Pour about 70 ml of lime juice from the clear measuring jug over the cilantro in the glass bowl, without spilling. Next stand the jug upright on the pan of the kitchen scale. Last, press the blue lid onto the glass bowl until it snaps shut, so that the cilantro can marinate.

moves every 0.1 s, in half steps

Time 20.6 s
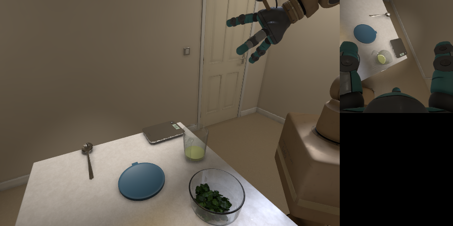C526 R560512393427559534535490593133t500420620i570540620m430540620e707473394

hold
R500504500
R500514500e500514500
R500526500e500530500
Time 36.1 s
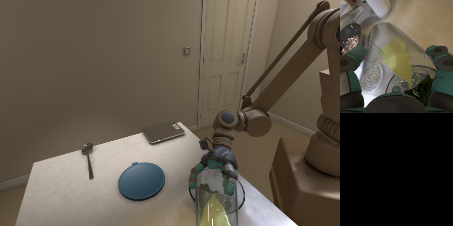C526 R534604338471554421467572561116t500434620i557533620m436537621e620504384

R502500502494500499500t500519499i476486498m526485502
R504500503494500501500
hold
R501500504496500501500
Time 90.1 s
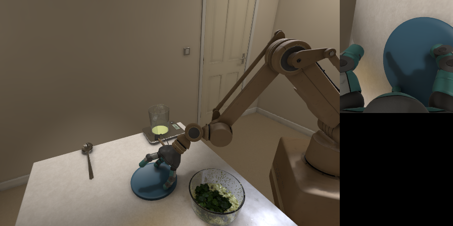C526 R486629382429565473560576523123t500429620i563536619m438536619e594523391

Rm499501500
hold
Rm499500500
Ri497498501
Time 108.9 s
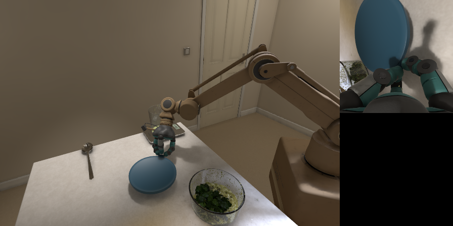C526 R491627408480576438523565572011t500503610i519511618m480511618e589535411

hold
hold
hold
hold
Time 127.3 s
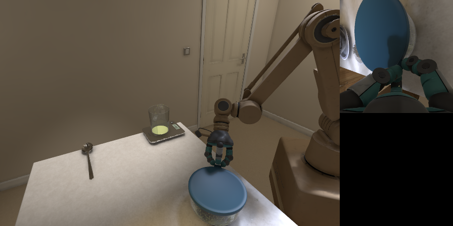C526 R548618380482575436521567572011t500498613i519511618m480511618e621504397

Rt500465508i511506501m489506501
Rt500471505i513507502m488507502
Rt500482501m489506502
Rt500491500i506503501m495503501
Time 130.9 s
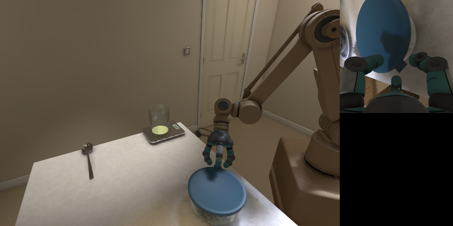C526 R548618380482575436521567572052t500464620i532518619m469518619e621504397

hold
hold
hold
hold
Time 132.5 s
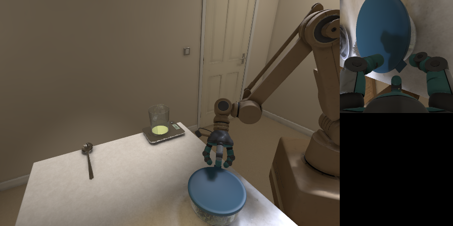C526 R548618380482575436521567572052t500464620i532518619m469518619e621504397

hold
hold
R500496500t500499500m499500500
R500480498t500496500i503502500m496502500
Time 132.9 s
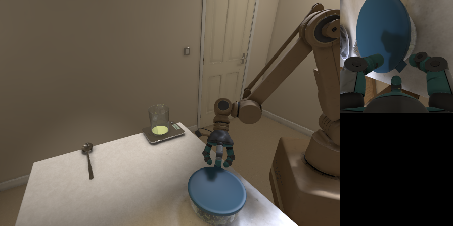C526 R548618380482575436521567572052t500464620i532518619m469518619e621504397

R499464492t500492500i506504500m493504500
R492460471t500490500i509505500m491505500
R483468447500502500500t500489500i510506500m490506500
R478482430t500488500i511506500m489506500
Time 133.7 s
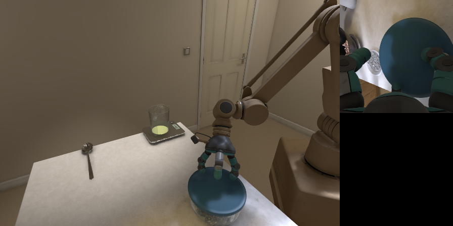C526 R540610357480575436522567571100t500439620i552530620m448530620e626501388

R482508445
R488518468
R496524487
R500522498
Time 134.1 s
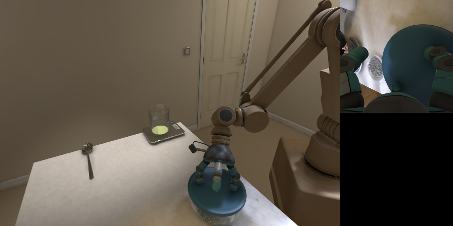C526 R538613351480574436522567571106t500436620i555531619m445531620e621503385

R502516500
hold
Rm498501500
Ri501500501
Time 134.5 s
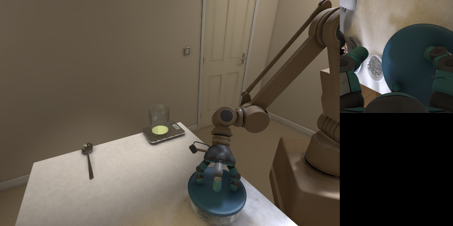C526 R539613351480574436522567571106t500436620i555532619m446531619e621503385

hold
Rm497502501
hold
Ri502501501
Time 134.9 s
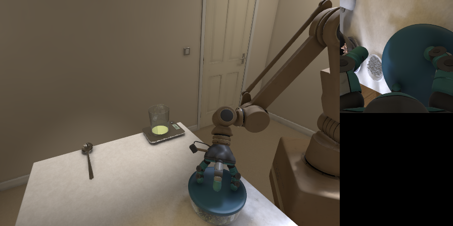C526 R539613351480575437522566571106t500436620i555531620m446531619e621503385

hold
Rm496502500
hold
R496512497t500498500i504502500m495503500
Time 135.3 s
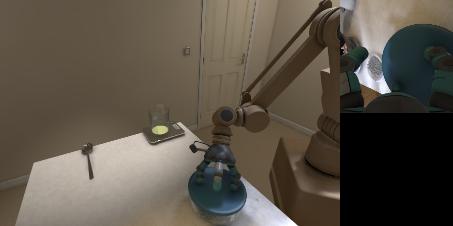C526 R539613351480575437522566571106t500436620i554531620m446531620e622503385

R496498497t500495500i508504500m491505500
R498480500t500492500i512507499m486508499
R503452508t500489500i516509498m483510497
R509430523t500489500i511506499m489506499
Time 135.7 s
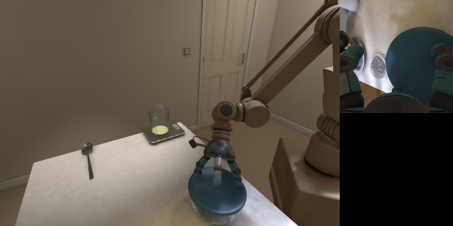C526 R539607352480575436522567571132t500427620i567539619m432539619e626501386

R513422536m495503500
R514420542t500495499i500500501m500500501
R516424545
R516430541
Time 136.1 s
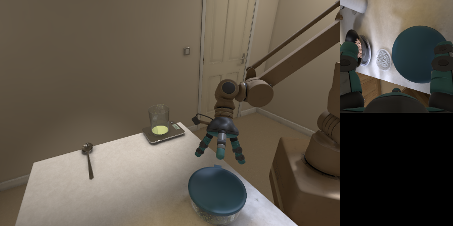C526 R542591361480574436522567571133t500420619i570541620m430540620e640497387

R511444534t500499500
R506458525
R504478513
R501492504
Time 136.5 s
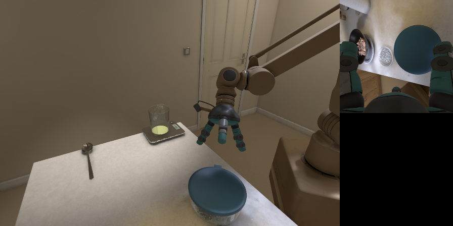C526 R543583365480574436522567571133t500419619i569540620m432539621e647495387

hold
hold
hold
hold
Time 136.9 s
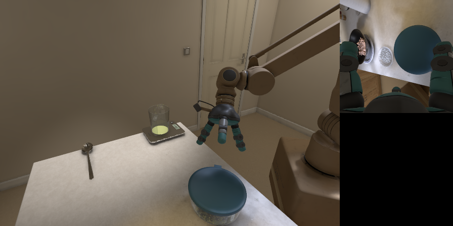C526 R543583365480574436522567571133t500419619i569540620m432539621e647495387

hold
hold
hold
hold
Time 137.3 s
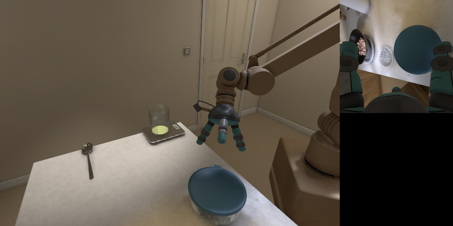C526 R543583365480574436522567571133t500419619i569540620m432539621e647495387

Rm499501499
hold
hold
hold
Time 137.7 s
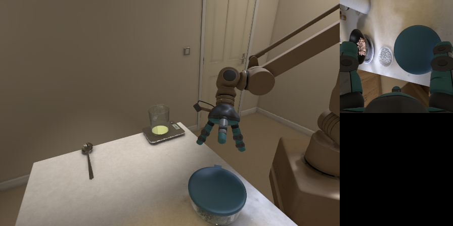C526 R543583365480574436522567571133t500419619i569540620m433539621e647495387

hold
hold
hold
hold
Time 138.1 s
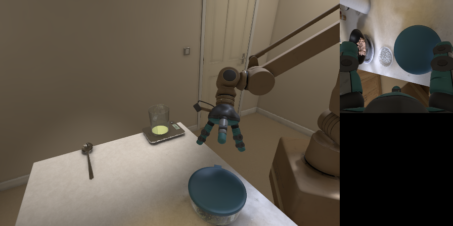C526 R543583365480574436522567571133t500419619i569540620m433538621e647495387

hold
hold
hold
hold
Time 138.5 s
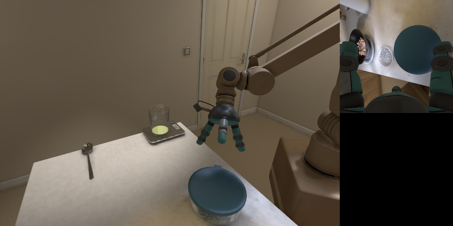C526 R543583365480574436522567571133t500419619i569540620m433538621e647495387

hold
hold
hold
hold
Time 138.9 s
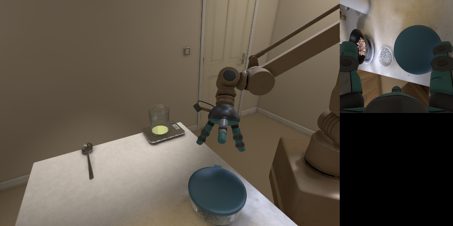C526 R543583365480574436522567571133t500419619i569540620m433538621e647495387

hold
hold
hold
hold
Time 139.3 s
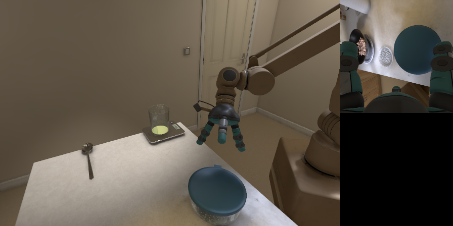C526 R543583365480574436522567571133t500419619i569540620m433539621e647495387

hold
hold
hold
hold
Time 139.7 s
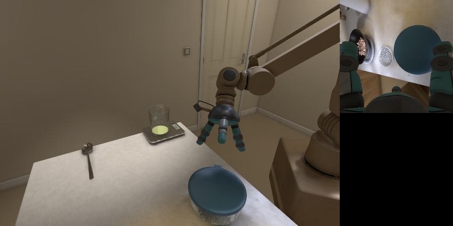C526 R543583365480574436522567571133t500419619i569540620m433539621e647495387

hold
hold
hold
hold
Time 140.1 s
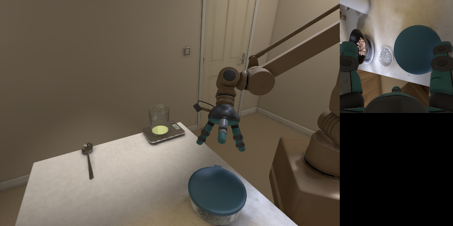C526 R543583365480574436522567571133t500419619i569540620m433539621e647495387

hold
hold
hold
hold
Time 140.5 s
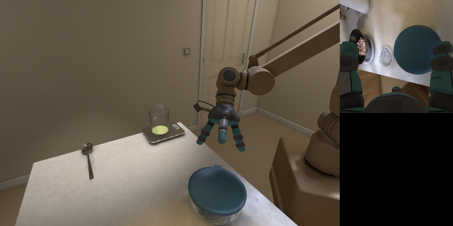C526 R543583365480574436522567571133t500419619i569540620m432539621e647495387

hold
hold
hold
hold
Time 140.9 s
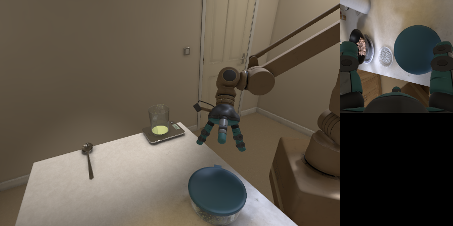C526 R543583365480574436522567571133t500419619i569540620m432539621e647495387

hold
hold
hold
hold
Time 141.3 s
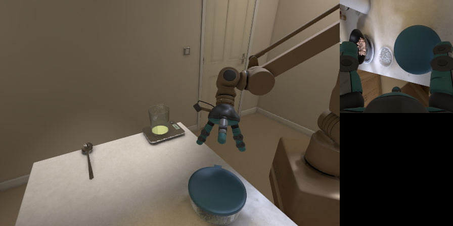C526 R543583365480574436522567571133t500419619i569540620m432539621e647495387

hold
hold
hold
hold
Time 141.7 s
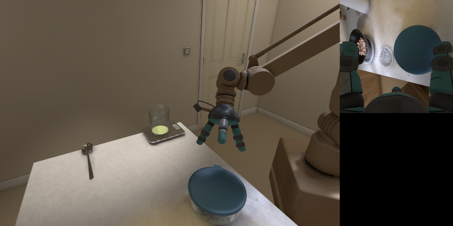C526 R543583365480574436522567571133t500419619i569540620m432539621e647495387

done
